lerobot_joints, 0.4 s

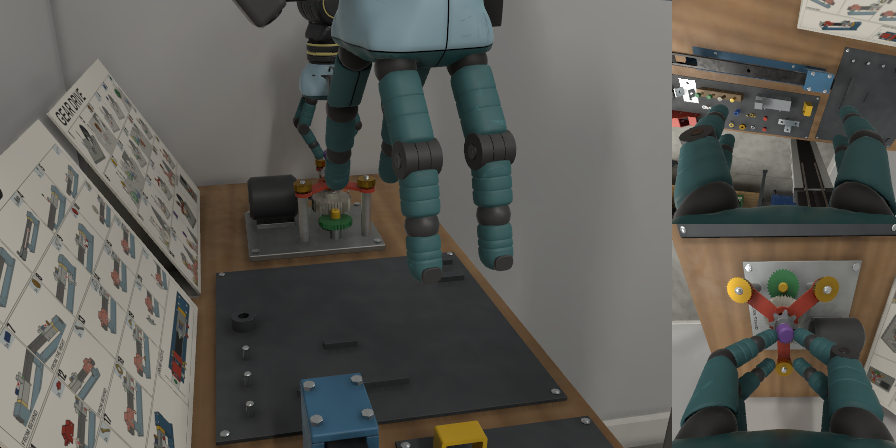R joints 17 95 -53 103 87 -54 20, 334 -492 994, 0 0 -100, 99 -14 0, 14, tips 19 -13 129, 19 17 133, -19 18 131, -19 -18 131. L joints 73 40 -70 98 -102 100 -35, 489 163 1156, 0 0 -100, 0 -100 0, 112, tips 19 66 131, 19 -66 131, -19 -66 131, -19 66 131. Torso joints 899. Base. Camera 627 473 1286, -28 -88 -39, -95 31 -2
{"right_j1.pos": 16.9, "right_j2.pos": 95.4, "right_j3.pos": -52.9, "right_j4.pos": 103.4, "right_j5.pos": 86.6, "right_j6.pos": -53.6, "right_j7.pos": 19.5, "right_grip.pos": 13, "right_thumb_x.pos": 19.1, "right_thumb_y.pos": -13.5, "right_thumb_z.pos": 129.4, "right_index_x.pos": 18.6, "right_index_y.pos": 17.0, "right_index_z.pos": 133.0, "right_middle_x.pos": -18.6, "right_middle_y.pos": 18.0, "right_middle_z.pos": 130.9, "right_ring_x.pos": -18.6, "right_ring_y.pos": -18.0, "right_ring_z.pos": 130.7, "left_j1.pos": 72.6, "left_j2.pos": 40.0, "left_j3.pos": -69.8, "left_j4.pos": 98.0, "left_j5.pos": -102.1, "left_j6.pos": 100.3, "left_j7.pos": -35.5, "left_grip.pos": 100, "left_thumb_x.pos": 18.6, "left_thumb_y.pos": 66.1, "left_thumb_z.pos": 131.0, "left_index_x.pos": 18.6, "left_index_y.pos": -66.1, "left_index_z.pos": 131.0, "left_middle_x.pos": -18.6, "left_middle_y.pos": -66.1, "left_middle_z.pos": 131.0, "left_ring_x.pos": -18.6, "left_ring_y.pos": 66.2, "left_ring_z.pos": 131.0, "t1.pos": 899.3, "forward.pos": 0.0, "left.pos": 0.0, "turn_left.pos": 0.0}

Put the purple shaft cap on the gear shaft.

{"right_j1.pos": 16.2, "right_j2.pos": 93.6, "right_j3.pos": -53.4, "right_j4.pos": 102.1, "right_j5.pos": 85.1, "right_j6.pos": -52.6, "right_j7.pos": 19.8, "right_grip.pos": 0, "right_thumb_x.pos": 19.2, "right_thumb_y.pos": -11.0, "right_thumb_z.pos": 129.1, "right_index_x.pos": 18.6, "right_index_y.pos": 12.2, "right_index_z.pos": 131.2, "right_middle_x.pos": -18.6, "right_middle_y.pos": 18.1, "right_middle_z.pos": 130.4, "right_ring_x.pos": -18.6, "right_ring_y.pos": -18.2, "right_ring_z.pos": 130.8, "left_j1.pos": 72.6, "left_j2.pos": 40.1, "left_j3.pos": -69.8, "left_j4.pos": 98.0, "left_j5.pos": -102.1, "left_j6.pos": 100.3, "left_j7.pos": -35.5, "left_grip.pos": 100, "left_thumb_x.pos": 18.6, "left_thumb_y.pos": 66.1, "left_thumb_z.pos": 131.0, "left_index_x.pos": 18.6, "left_index_y.pos": -66.1, "left_index_z.pos": 131.0, "left_middle_x.pos": -18.6, "left_middle_y.pos": -66.1, "left_middle_z.pos": 131.0, "left_ring_x.pos": -18.6, "left_ring_y.pos": 66.2, "left_ring_z.pos": 131.0, "t1.pos": 899.3, "forward.pos": 0.1, "left.pos": 0.0, "turn_left.pos": 0.0}
